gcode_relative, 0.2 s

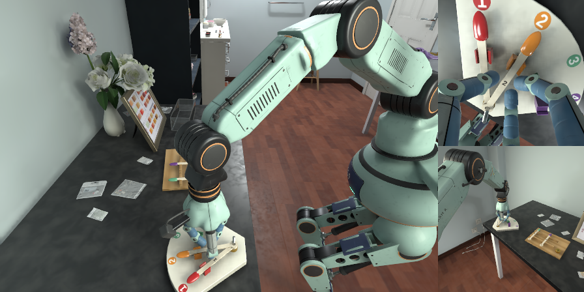R 441 413 781, -2 -1 -100, 44 -90 0, 17, tips 0 -25 148, 10 7 146, -10 6 146. Base. Camera 348 760 1256, 17 -83 -53, -98 -21 1

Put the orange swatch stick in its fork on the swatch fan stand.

G91 G1 X1.1 Y-2.4 Z10.9 A3.7 B-2.9 C-0.1 S16.5
